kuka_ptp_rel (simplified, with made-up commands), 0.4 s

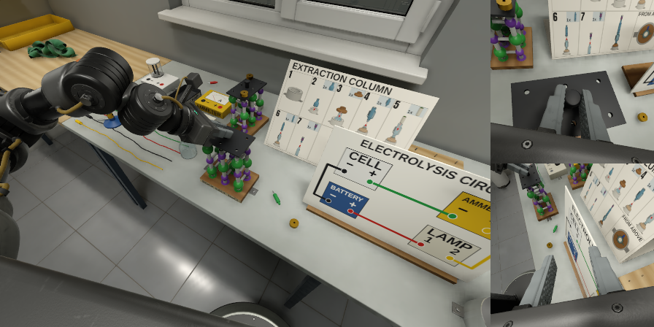R joints 130 84 -94 129 -60 32 -83, 417 -327 369, 38 66 -64, 86 -50 0, 41. L joints 74 49 -61 133 -68 -27 -60, 527 162 217, 58 -50 -64, -66 -75 0, 19. Torso joints 684. Base. Head 13 50. Camera 125 17 595, 62 14 -77, 22 -98 0

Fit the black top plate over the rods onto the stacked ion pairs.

R: PTP_REL {A1 0.05, A2 -0.05, A3 0.05, A4 0.05, A5 -0.02, A6 0.00, A7 0.12}
L: PTP_REL {A1 -2.40, A2 0.36, A3 0.00, A4 -0.43, A5 1.72, A6 -1.35, A7 -2.50}
L: GRIP(9.6)
